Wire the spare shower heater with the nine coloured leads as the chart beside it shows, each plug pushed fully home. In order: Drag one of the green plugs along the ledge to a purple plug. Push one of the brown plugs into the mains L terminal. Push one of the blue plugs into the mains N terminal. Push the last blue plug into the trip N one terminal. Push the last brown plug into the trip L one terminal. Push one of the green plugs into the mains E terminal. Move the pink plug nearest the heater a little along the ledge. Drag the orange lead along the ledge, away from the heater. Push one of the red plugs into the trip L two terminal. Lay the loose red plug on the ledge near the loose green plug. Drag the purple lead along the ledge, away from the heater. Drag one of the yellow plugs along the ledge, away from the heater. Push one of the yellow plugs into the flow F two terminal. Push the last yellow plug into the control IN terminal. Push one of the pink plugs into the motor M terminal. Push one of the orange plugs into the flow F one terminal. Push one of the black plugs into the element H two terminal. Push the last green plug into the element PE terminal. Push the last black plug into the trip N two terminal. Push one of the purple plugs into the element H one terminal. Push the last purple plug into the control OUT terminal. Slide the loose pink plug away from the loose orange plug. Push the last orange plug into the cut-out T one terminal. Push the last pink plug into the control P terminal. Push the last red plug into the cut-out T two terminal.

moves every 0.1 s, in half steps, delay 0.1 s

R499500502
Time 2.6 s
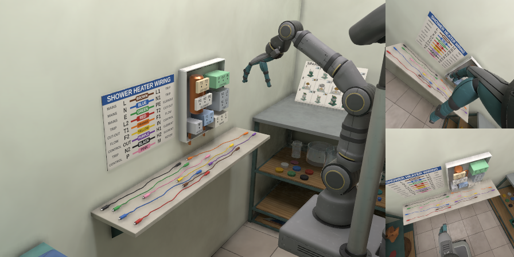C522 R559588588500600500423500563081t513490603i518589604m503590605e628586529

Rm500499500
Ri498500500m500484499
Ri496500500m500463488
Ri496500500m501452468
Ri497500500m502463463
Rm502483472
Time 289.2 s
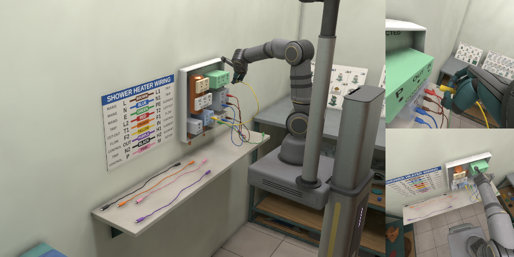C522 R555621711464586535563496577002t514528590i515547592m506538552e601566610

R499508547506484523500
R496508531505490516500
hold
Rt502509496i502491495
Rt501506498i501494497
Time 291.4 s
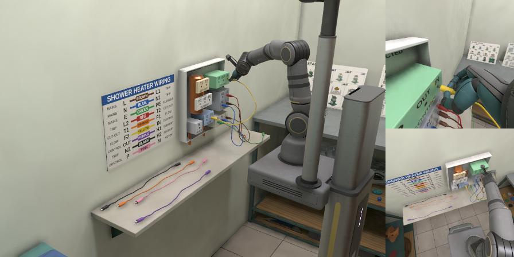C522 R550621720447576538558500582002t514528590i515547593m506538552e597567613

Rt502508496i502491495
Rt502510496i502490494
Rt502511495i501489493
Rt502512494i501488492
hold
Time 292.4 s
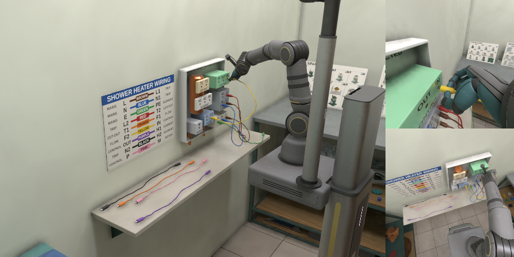C522 R550621720448575540561500579002t514528590i516547592m506538552e595567614

R483502507501510498500
R484502510500508500500
hold
R487502509500502500500
hold
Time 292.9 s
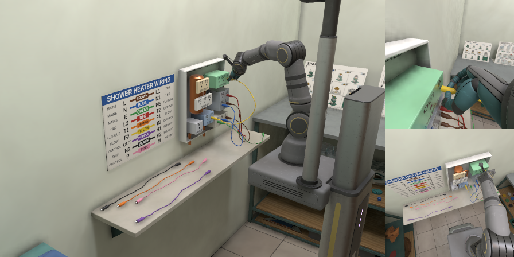C522 R549621721450575543566500575002t513528589i515547592m506538552e593568614

hold
hold
hold
R496500503t504513494i503487492
R500500500t501504498i501496498
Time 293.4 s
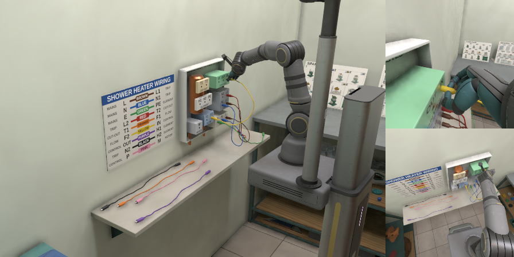C522 R548621721451575543566500575002t513528590i515547592m506538552e593568614

Rt500499500i500501500
R500500500t500498500
R504494497t500498500i500502500
R507486495t500497500i500502500
R512476490t500496500i500503500
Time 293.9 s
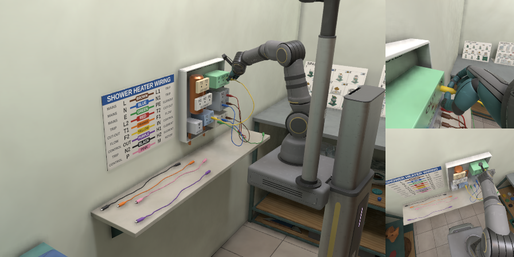C522 R548620721451575543566500575006t513526590i515550592m506538552e594567614

R515470487t500498500i499503499
R512474490t501501500i499504499m500499504
Rt501502501m500499505
Ri500501500m500500506
Rm500500505
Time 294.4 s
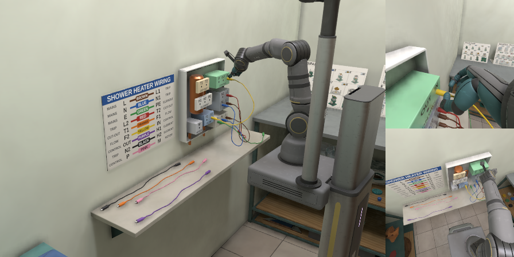C522 R550616719451575543566500575008t514525590i515554591m506537557e598566612

Rt501500500m500500505
R502500501t501500500m500499504
R501498498
R500490487495498493500
R495480473490496484500
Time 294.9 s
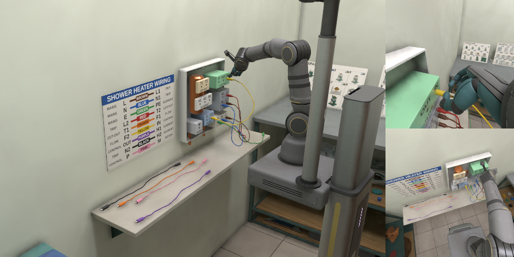C522 R551616718451576543566500575007t515525590i515554592m506536562e598566612

R487476458485494472500
R479480447481492466500
R473488437478488460500
R470496429477486457500
R469506424478482455500
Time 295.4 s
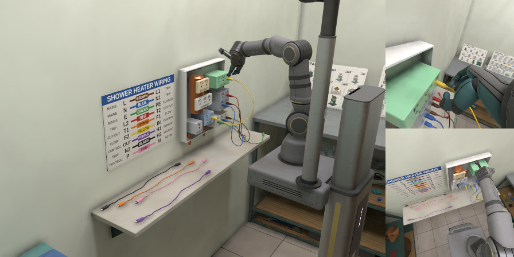C522 R548613708467589531561495579007t515525590i515554592m506536562e598566610

R469514418478480455500
R468524415479476456500
R468532411480474459500
R468542411484472461500
R470548412486468462500
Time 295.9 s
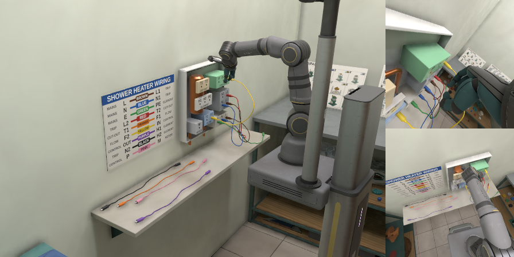C522 R542618690491599515545491589007t515525590i515554592m506536562e597566609

R467558414490466462500
R467564419492462462500
R464572424493460465500
R464578429495460469500
R463584435497458470500
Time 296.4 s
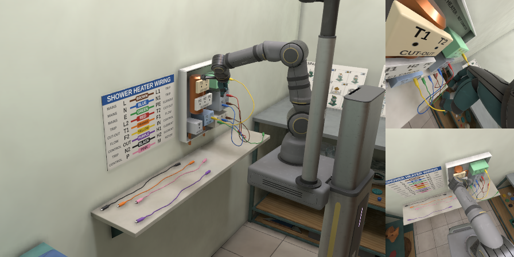C522 R536631674513599510519487597007t515525590i515553592m506536562e595566607

R465588440499456470500
R464594446500454473500e459508488
R467598450502454474500
R469602454501454476500
R473604460501454476500
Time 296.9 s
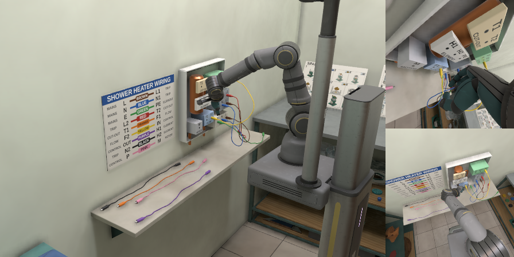C522 R530649663528595517486486598007t515525590i515553592m506536562e586568605

R478606464501454476500
R480608468503452477500
R482610473502452479500
R485610481502452479500
R484606492502452479500
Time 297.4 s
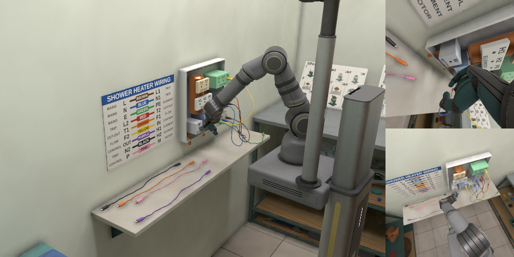C522 R526670657535589529454489588007t515525590i515553592m506536562e575573604

R483602503502452479500e432546489
R478594518503452481500
R475586532503452481500
R473574545502456483500
R474564552501460485500
